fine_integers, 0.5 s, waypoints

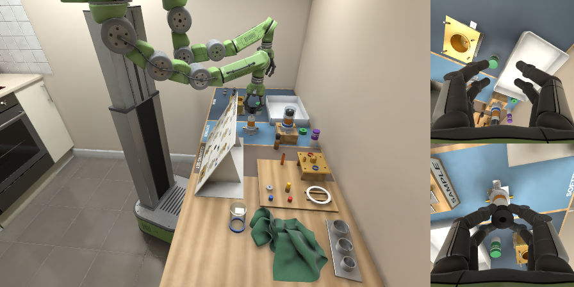R 475 215 133, -8 0 -100, -98 -19 7, 16, tips 19 -16 146, 18 17 146, -18 18 146, -18 -17 146. L 457 479 233, 0 0 -100, 73 68 0, 45, tips 18 31 146, 18 -30 146, -18 -31 147, -18 32 146. Base. Camera 741 -831 683, -34 73 -59, 91 41 -2
47520,21548,13254,23870,-19651,-912,1639,1944,-1551,14579,1842,1688,14582,-1842,1799,14578,-1842,-1683,14585,45665,47854,23325,12560,28786,-71,4537,1848,3087,14633,1842,-3049,14643,-1842,-3088,14664,-1842,3157,14621,0,0,0

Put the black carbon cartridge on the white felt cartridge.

47584,21515,10242,23880,-19658,-911,165,1851,-618,14197,1842,179,13988,-1842,260,14012,-1842,-279,14030,45689,47832,23329,12544,28754,18,4560,1828,3114,14628,1842,-3105,14632,-1842,-3118,14655,-1842,3127,14616,-22,36,-3
